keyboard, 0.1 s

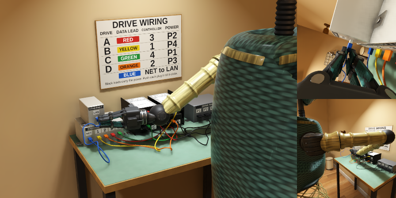R -197 503 1317, -98 0 -21, 0 100 2, 10. Base. Camera 619, -1 30 95, 100 3 0

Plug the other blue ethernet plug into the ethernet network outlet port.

> x4
